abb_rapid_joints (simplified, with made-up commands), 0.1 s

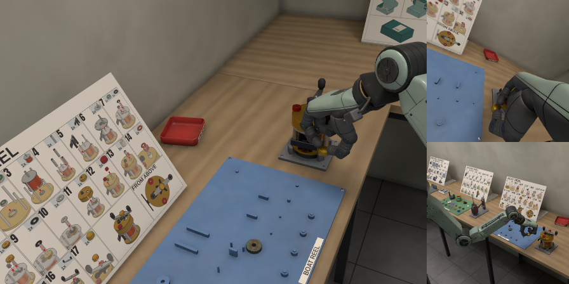R joints 5 22 98 7 -83 -11, 699 -13 90, 0 0 -100, 99 12 0, 6, tips 22 37 129, 25 71 131, 8 53 78, -13 50 69. Torso joints 623. Base. Camera 185 474 635, 73 -33 -60, -47 -88 -8
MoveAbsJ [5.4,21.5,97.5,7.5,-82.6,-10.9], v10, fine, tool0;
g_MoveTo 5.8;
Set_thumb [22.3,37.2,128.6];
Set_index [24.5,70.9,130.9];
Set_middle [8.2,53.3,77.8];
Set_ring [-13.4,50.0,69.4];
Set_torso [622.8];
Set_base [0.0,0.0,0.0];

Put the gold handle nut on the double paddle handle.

MoveAbsJ [7.3,27.1,96.1,10.6,-87.4,-14.9], v300, fine, tool0;
g_MoveTo 0.0;
Set_thumb [22.4,40.9,127.2];
Set_index [25.1,67.3,129.3];
Set_middle [8.2,53.3,77.7];
Set_ring [-13.4,50.7,68.9];
Set_base [-0.1,0.0,0.0];
